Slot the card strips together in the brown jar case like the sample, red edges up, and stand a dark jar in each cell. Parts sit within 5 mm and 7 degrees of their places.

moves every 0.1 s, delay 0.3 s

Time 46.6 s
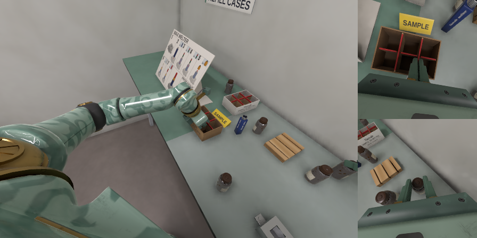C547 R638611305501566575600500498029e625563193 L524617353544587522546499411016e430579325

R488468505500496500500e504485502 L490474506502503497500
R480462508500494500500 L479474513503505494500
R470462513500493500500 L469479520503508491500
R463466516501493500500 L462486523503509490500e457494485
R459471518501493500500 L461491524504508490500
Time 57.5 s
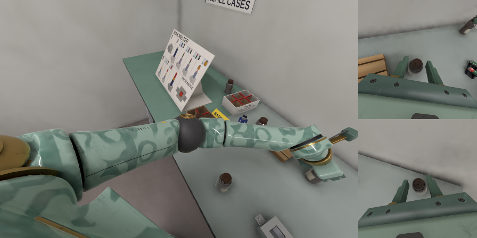C547 R679611239538566565586500449046e617538157 L616609300575566499498500400046e502571304

hold
hold
hold
R499500500500500500460 L499500499500500500460
hold
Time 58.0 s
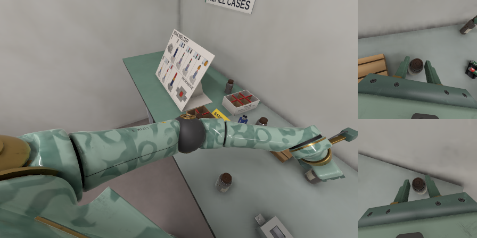C547 R679611239538566565586500449040e617538157 L616609300575566499498500400040e502571303

L500500500
R500500500
hold
hold
L499490501500499500500
L497479503
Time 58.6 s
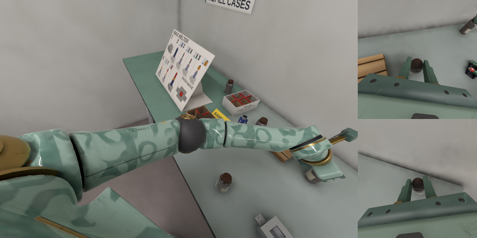C547 R679611239538566565586500449029e617538157 L616609300575566499498500400030e502571303

L492467507500497500500
L486460512500495500500
L480458518500494500500
L474461523500494500500
L468466527500494500500
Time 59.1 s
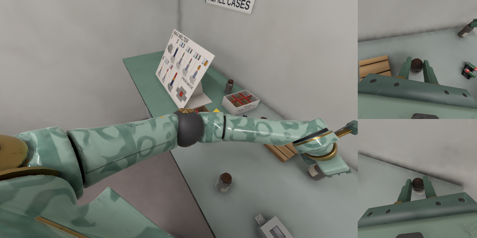C547 R679611239538566565586500449029e617538157 L613599302575566501502500400030e499566310

L465472530500494500500
L463478532500494500500
L461482533499494500500
L460486534499494500500
L459490535500494501500
